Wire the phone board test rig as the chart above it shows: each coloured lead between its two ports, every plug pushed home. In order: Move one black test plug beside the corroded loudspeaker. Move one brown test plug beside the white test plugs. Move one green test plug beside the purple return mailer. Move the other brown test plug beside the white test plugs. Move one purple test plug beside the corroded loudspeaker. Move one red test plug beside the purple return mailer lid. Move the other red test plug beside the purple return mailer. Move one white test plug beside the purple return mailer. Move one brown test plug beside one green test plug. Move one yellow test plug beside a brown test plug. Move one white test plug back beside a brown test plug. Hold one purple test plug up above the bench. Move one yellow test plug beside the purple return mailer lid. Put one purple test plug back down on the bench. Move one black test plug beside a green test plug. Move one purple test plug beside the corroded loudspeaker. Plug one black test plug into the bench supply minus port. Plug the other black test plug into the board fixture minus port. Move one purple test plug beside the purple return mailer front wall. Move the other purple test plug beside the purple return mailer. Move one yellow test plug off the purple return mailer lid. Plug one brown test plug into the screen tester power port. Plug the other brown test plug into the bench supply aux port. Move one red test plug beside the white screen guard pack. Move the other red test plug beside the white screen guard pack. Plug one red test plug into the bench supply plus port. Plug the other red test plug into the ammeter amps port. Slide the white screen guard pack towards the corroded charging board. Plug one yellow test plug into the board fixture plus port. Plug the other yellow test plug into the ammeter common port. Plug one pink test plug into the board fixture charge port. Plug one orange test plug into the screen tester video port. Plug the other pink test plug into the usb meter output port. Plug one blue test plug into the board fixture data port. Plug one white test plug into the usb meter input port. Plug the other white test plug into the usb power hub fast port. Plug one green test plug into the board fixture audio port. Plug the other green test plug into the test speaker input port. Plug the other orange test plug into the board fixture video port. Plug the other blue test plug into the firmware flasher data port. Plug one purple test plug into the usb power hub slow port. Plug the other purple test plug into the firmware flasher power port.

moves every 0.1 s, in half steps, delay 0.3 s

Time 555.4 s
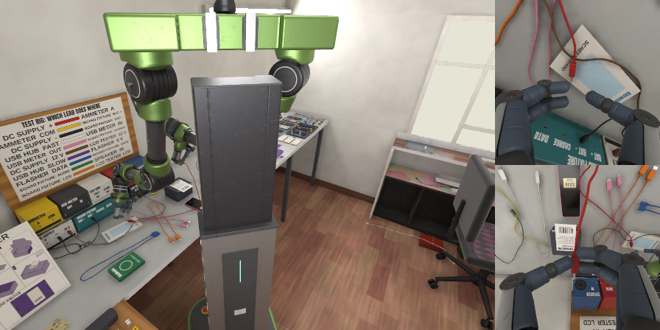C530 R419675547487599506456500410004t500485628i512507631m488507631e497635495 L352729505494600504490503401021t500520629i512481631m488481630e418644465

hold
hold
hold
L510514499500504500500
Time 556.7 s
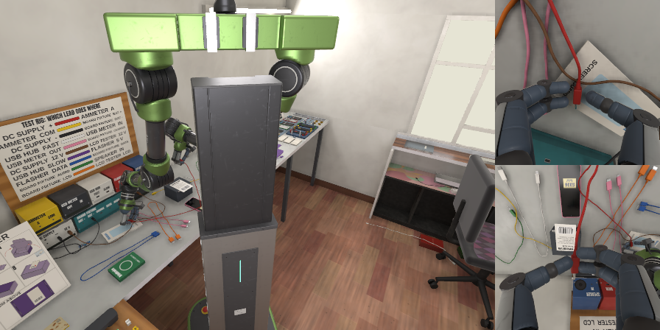C530 R419675547487599506456500410004t500485628i512507631m488507631e497635495 L356740507494600505483504401021t500520629i512481631m488481630e416643467

Lt500503503i500499501
Lt500501503i500501501m500502500
Lt500499501i500503500m500504499
L504518499t500496500i500504499m500505498
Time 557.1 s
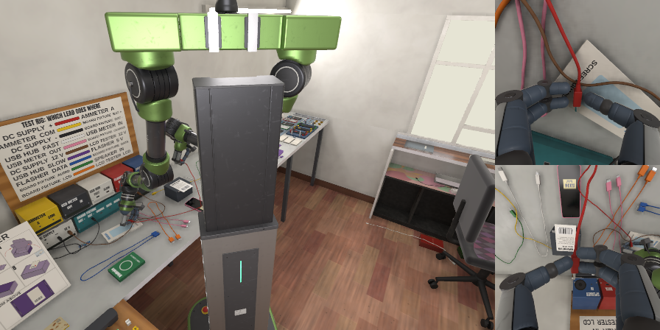C530 R420675547487599506456500410004t500485628i512507631m488507631e497634495 L356741507494600505483504402018t500517626i512482629m488481630e415643469

R500498500
Li500503501
Lt500501503i500501502m500500501
Lt500501503i500501502m500501501
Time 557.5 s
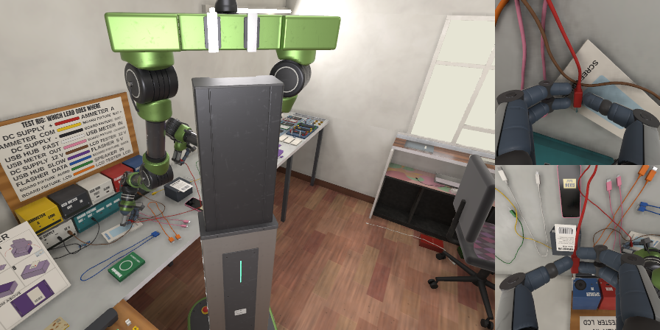C530 R419675547487599506456500410004t500485628i512507631m488507631e497634495 L356742507494600505482504402014t500515624i512484628m488484629e415643469

Lt500500502i500501502m500502500
Lt500499502i500502502m500503500
hold
hold
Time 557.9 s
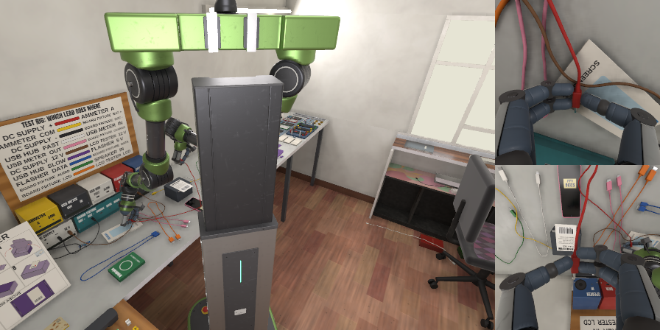C530 R420675547487599506456500410004t500485628i512507631m488507631e497634495 L356742507494600506482504402009t500512623i512487626m488486628e415643468

Li500503502
Lt500499502
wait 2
L505510495
L505506495
hold
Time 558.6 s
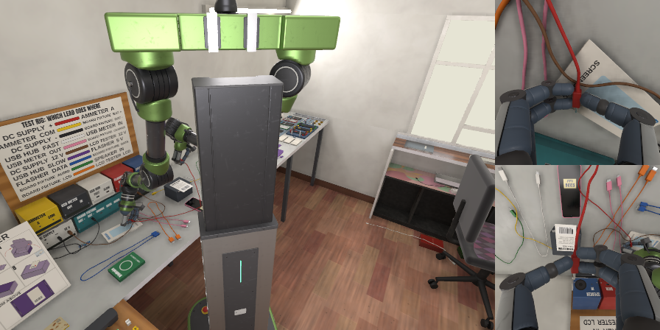C530 R420675547487599506456500410004t500485628i512507631m488507631e497634495 L356742507494600506482505402008t500512624i512487627m488487628e415643468

Lt500498501i500504500m500504499
hold
hold
L504506497
hold
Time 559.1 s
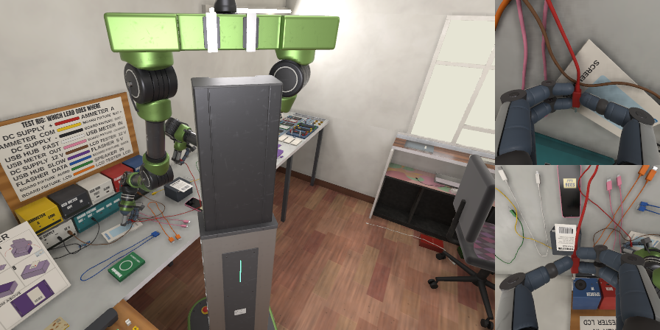C530 R419675547487599506456500410004t500485628i512507631m488507631e497635495 L356742507494600506482505402007t500511625i512487628m488487629e416643468

hold
Lt500499500i500502500m500502499
Lt500500499i500501500m500501500
Lt500502500i500498500m500498500
Lm500497500
Lt500502501
Li500498501m500498501
L504502497
L504498497t500502502i500498502
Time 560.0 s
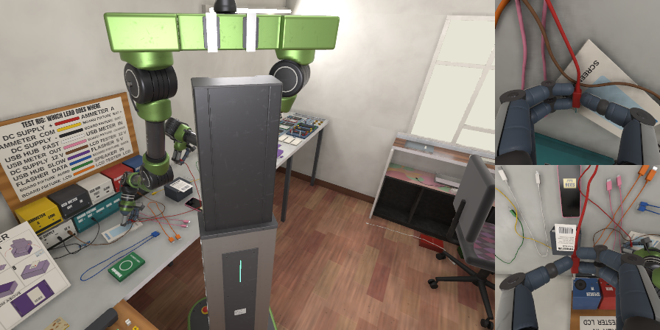C530 R419675547487599506456500410004t500485628i512507631m488507631e497635495 L356742507494600506482504402008t500512624i512487627m488487628e416643468

L504494497t500503502
Li500498502m500498502
L502494498m500499501
Li500498501
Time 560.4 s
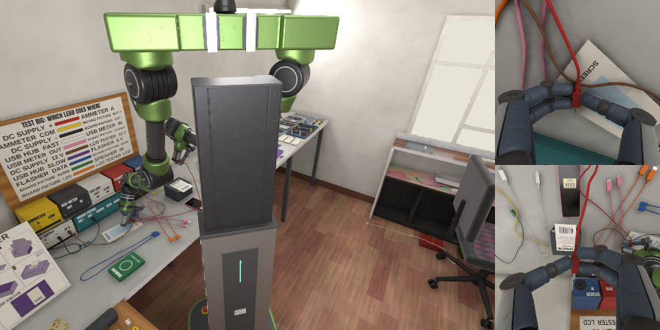C530 R419675547487599506456500410004t500485628i512507631m488507631e497635495 L356742507494600506482504402010t500512624i512486627m488486629e416643468

L502496498i500499500m500500499
L506496499t500502502i500500501m500499500
L508498497t500503503i500499501m500498501
L506504499t500503503
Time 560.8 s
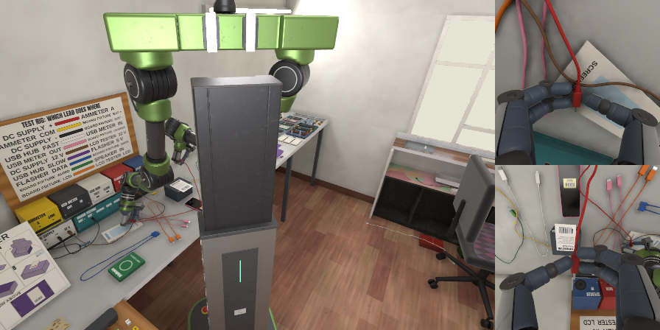C530 R419675547487599506456500410004t500485628i512507631m488507631e497635495 L357741507494600505482504402014t500515625i512484629m488484630e416643467

L504508499t500503502i500499501
Lt500503502
L504508499t500504503
Lt500504504
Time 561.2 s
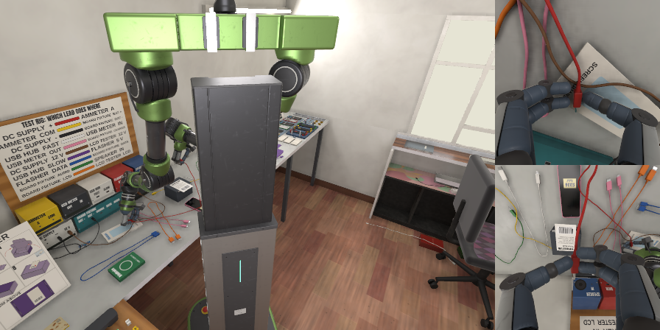C530 R419675547487599506456500410004t500485628i512507631m488507631e497635495 L357741507494600505482504402016t500516627i512483630m488483630e417643467

Lt500505504
Li500499501
Lt500501504i500503501m500504500
Lt500499503i500504501m500505500
Lt500498503
Lt500498502i500505500m500505500
Lt500498502i500505500m500505500
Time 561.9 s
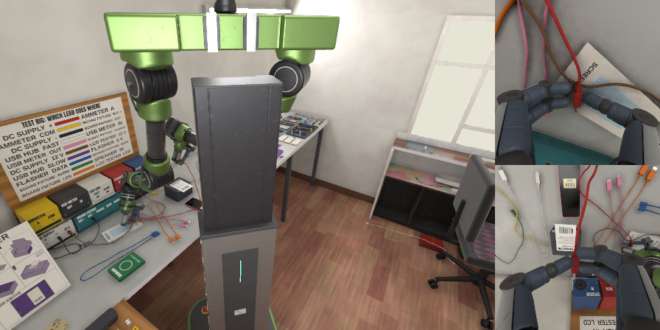C530 R419675547487599506456500410004t500485628i512507631m488507631e497634495 L357741507494600505482504402016t500516627i512483630m488483630e416643467

Lt500503502m500505500
Lt500501501i500501500m500501499
Lt500497500i500503499m500503498
Lt500494498i500504498m500505497
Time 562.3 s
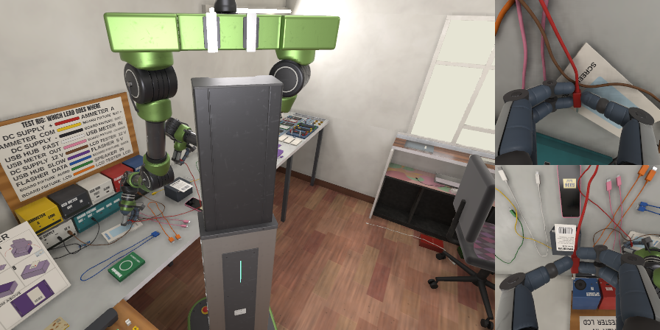C530 R419675547487599506456500410004t500485628i512507631m488507631e497634495 L357741507494600505482504402007t500513627i512488630m488488631e416643467

Lt500493498i500505498m500506497
hold
hold
hold
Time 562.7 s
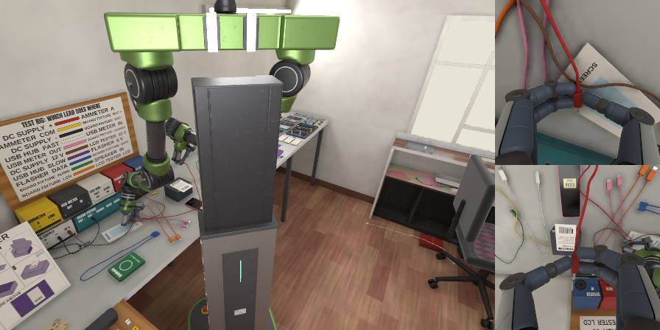C530 R419675547487599506456500410004t500485628i512507631m488507631e497634495 L357741507494600505482504402006t500512627i512489629m488489631e416643467

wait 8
R522496501500508502500 L504498497
R546494504499516506500 L504490497
R586492509501530510500 L504480497
R618490511502540514500 L504472499
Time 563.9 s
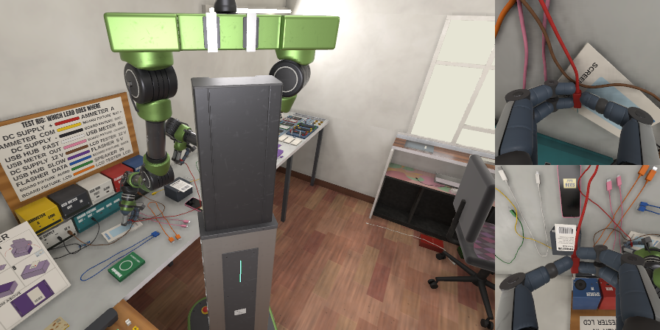C530 R419675547487599506456500410004t500485628i512507631m488507631e497635495 L357741507494600505482504402005t500511626i512489629m488490630e416643467

R646488513502550516500 L506462501500502502500
R660486512504556519500t500506497i500495497m500494496 L507452507500506500500
R668486514506560519500m500493496 L516432520500518500500
R668486514508562519500t500507497i500494497 L524412535498532500500
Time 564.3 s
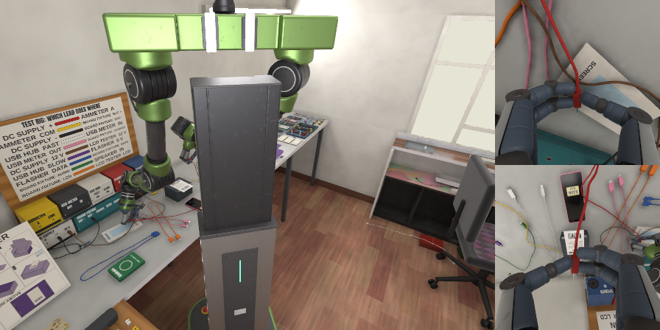C530 R432674549483598509442497418004t500485628i512507631m488507631e506638493 L357739507495600505482504402005t500511627i512489630m488489631e418644466

R668486514508562517500 L538396553498550500500
R668486514510564517500 L547386571496566498500
R670486514512564516500 L556382580496576498500
R668486514512564514500 L559380586496582498500
